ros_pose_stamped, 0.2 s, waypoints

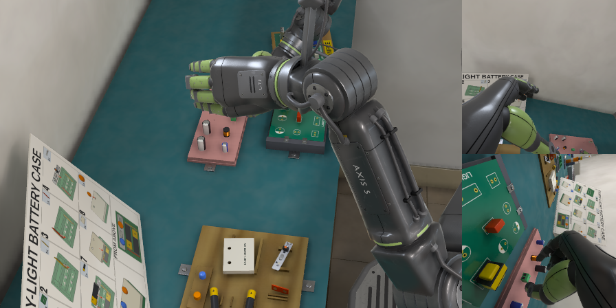R 518 -97 62, 65 1 -76, 0 100 1, 25, tips 15 19 125, 15 74 125, 7 43 74, -10 41 65, -21 38 59. L 467 282 462, 22 -81 -55, -96 -27 1, 96, tips 15 12 123, 21 -106 124, 4 -106 125, -13 -107 122, -28 -104 102. Base. Camera 310 992 1022, 17 -69 -71, -98 -19 -5
right_pose: {position: {x: 0.5175, y: -0.0966, z: 0.0615}, orientation: {x: 0.001, y: 0.939, z: 0.007, w: 0.345}}
right_gripper: {position: 0.0246}
right_thumb: {thumb_x: 0.0152, thumb_y: 0.0193, thumb_z: 0.1246}
right_index: {index_x: 0.0149, index_y: 0.0745, index_z: 0.1254}
right_middle: {middle_x: 0.0065, middle_y: 0.0433, middle_z: 0.0736}
right_ring: {ring_x: -0.0100, ring_y: 0.0412, ring_z: 0.0646}
right_little: {little_x: -0.0211, little_y: 0.0385, little_z: 0.0587}
left_pose: {position: {x: 0.4674, y: 0.2825, z: 0.4622}, orientation: {x: 0.702, y: -0.530, z: 0.376, w: 0.291}}
left_gripper: {position: 0.0960}
left_thumb: {thumb_x: 0.0150, thumb_y: 0.0120, thumb_z: 0.1231}
left_index: {index_x: 0.0211, index_y: -0.1056, index_z: 0.1242}
left_middle: {middle_x: 0.0040, middle_y: -0.1062, middle_z: 0.1253}
left_ring: {ring_x: -0.0126, ring_y: -0.1069, ring_z: 0.1215}
left_little: {little_x: -0.0281, little_y: -0.1044, little_z: 0.1022}
base: {forward: 0.0000, left: 0.0000, turn_left: 0.000}

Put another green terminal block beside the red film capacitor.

right_pose: {position: {x: 0.5500, y: -0.0970, z: 0.0515}, orientation: {x: 0.004, y: 0.937, z: 0.003, w: 0.350}}
right_gripper: {position: 0.0243}
right_thumb: {thumb_x: 0.0153, thumb_y: 0.0194, thumb_z: 0.1246}
right_index: {index_x: 0.0149, index_y: 0.0742, index_z: 0.1254}
right_middle: {middle_x: 0.0066, middle_y: 0.0436, middle_z: 0.0734}
right_ring: {ring_x: -0.0100, ring_y: 0.0402, ring_z: 0.0654}
right_little: {little_x: -0.0206, little_y: 0.0386, little_z: 0.0588}
left_pose: {position: {x: 0.4670, y: 0.2823, z: 0.4624}, orientation: {x: 0.702, y: -0.530, z: 0.375, w: 0.291}}
base: {forward: 0.0001, left: 0.0000, turn_left: 0.000}
